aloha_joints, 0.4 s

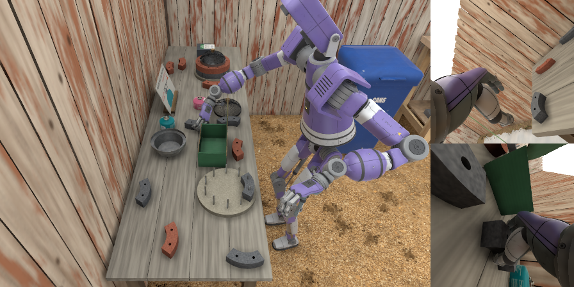R joints 44 49 -51 66 120 -31 -127, 537 -294 16, 63 -5 -78, 13 99 5, 44, tips 15 17 125, 21 75 125, 4 75 126, -13 75 122. L joints -50 40 44 133 -6 -29 49, 301 498 220, 45 42 -79, -84 -10 -53, 61, tips 15 -9 124, 21 -85 126, 4 -85 125, -12 -85 122. Torso joints 512. Base. Camera 674 1072 1109, -13 -73 -67, -99 17 1
[-0.866, 0.699, 0.765, 2.315, -0.104, -0.512, 0.852, 0.64, 0.015, -0.009, 0.124, 0.021, -0.085, 0.126, 0.004, -0.085, 0.125, -0.012, -0.085, 0.122, 0.767, 0.849, -0.896, 1.152, 2.093, -0.545, -2.219, 0.45, 0.015, 0.017, 0.125, 0.021, 0.075, 0.125, 0.004, 0.075, 0.126, -0.013, 0.075, 0.122, 0.512, 0.000, 0.000, 0.000]

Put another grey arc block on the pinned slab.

[-0.866, 0.698, 0.765, 2.316, -0.105, -0.512, 0.852, 0.64, 0.015, -0.008, 0.124, 0.021, -0.085, 0.125, 0.004, -0.085, 0.125, -0.012, -0.085, 0.122, 0.767, 0.850, -0.897, 1.153, 2.092, -0.543, -2.217, 0.25, 0.019, 0.059, 0.110, 0.021, 0.050, 0.119, 0.004, 0.061, 0.121, -0.012, 0.067, 0.120, 0.512, 0.000, 0.000, 0.000]
